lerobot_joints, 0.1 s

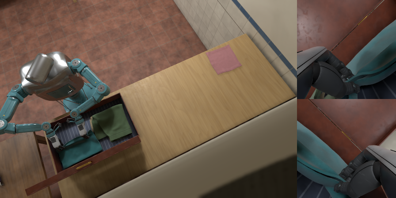R joints 127 34 -127 117 -151 66 -70, 625 -150 57, 37 -1 -93, 93 -2 37, 7, tips 17 27 126, 21 50 125, 3 49 127. L joints 104 25 -98 108 26 -79 93, 630 54 56, 37 -1 -93, -93 3 -37, 7, tips 19 -27 126, 22 -50 125, 3 -49 126. Torso joints 159. Base. Camera 1092 449 1602, -32 12 -94, 45 89 -4
{"right_j1.pos": 126.8, "right_j2.pos": 34.2, "right_j3.pos": -126.5, "right_j4.pos": 117.3, "right_j5.pos": -151.1, "right_j6.pos": 65.5, "right_j7.pos": -69.6, "right_grip.pos": 7, "right_thumb_x.pos": 16.9, "right_thumb_y.pos": 27.4, "right_thumb_z.pos": 125.5, "right_index_x.pos": 21.5, "right_index_y.pos": 49.6, "right_index_z.pos": 125.4, "right_middle_x.pos": 2.7, "right_middle_y.pos": 49.5, "right_middle_z.pos": 126.5, "left_j1.pos": 104.0, "left_j2.pos": 25.3, "left_j3.pos": -98.5, "left_j4.pos": 108.3, "left_j5.pos": 26.2, "left_j6.pos": -78.6, "left_j7.pos": 92.9, "left_grip.pos": 8, "left_thumb_x.pos": 18.9, "left_thumb_y.pos": -26.9, "left_thumb_z.pos": 126.0, "left_index_x.pos": 21.9, "left_index_y.pos": -49.7, "left_index_z.pos": 125.5, "left_middle_x.pos": 3.5, "left_middle_y.pos": -48.9, "left_middle_z.pos": 126.2, "t1.pos": 158.7, "forward.pos": 0.0, "left.pos": 0.0, "turn_left.pos": 0.0}

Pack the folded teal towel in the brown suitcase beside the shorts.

{"right_j1.pos": 125.9, "right_j2.pos": 34.3, "right_j3.pos": -126.8, "right_j4.pos": 117.8, "right_j5.pos": -151.7, "right_j6.pos": 65.8, "right_j7.pos": -69.0, "right_grip.pos": 0, "right_thumb_x.pos": 19.7, "right_thumb_y.pos": 68.9, "right_thumb_z.pos": 107.8, "right_index_x.pos": 17.9, "right_index_y.pos": 25.1, "right_index_z.pos": 112.5, "right_middle_x.pos": 5.6, "right_middle_y.pos": 35.1, "right_middle_z.pos": 118.2, "left_j1.pos": 103.0, "left_j2.pos": 25.3, "left_j3.pos": -98.8, "left_j4.pos": 108.8, "left_j5.pos": 25.3, "left_j6.pos": -79.1, "left_j7.pos": 93.4, "left_grip.pos": 0, "left_thumb_x.pos": 19.3, "left_thumb_y.pos": -69.0, "left_thumb_z.pos": 108.4, "left_index_x.pos": 17.7, "left_index_y.pos": -26.1, "left_index_z.pos": 112.9, "left_middle_x.pos": 5.5, "left_middle_y.pos": -35.3, "left_middle_z.pos": 118.3, "t1.pos": 158.7, "forward.pos": 0.0, "left.pos": 0.0, "turn_left.pos": 0.0}
